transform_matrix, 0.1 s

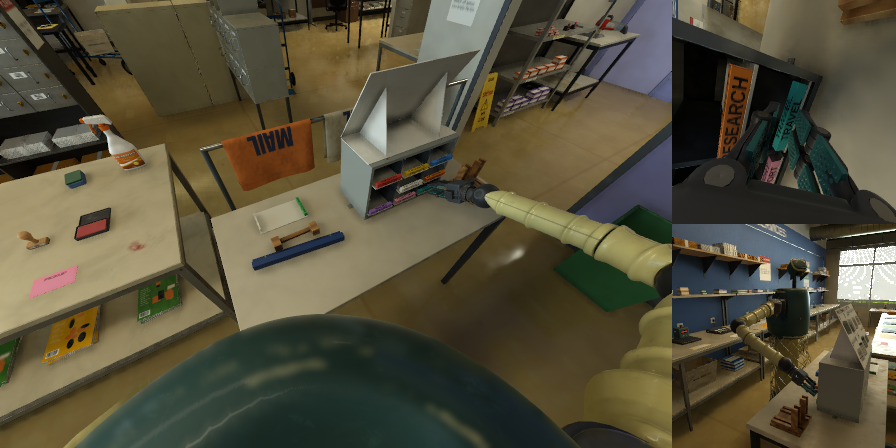R 940 -322 72, 69 51 -51, -41 -31 -86, 24. Base. Head 8 51. Camera 126 9 767, 62 8 -78, 14 -99 0
matrix: 0.591 -0.413 0.693 0.940 -0.806 -0.307 0.506 -0.322 0.003 -0.858 -0.514 0.072; gripper: 0.024
base: 0.000 0.000 0.000
head: 0.136 0.897

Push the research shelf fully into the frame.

matrix: 0.593 -0.412 0.692 0.921 -0.805 -0.306 0.508 -0.336 0.003 -0.858 -0.513 0.088
head: 0.138 0.897
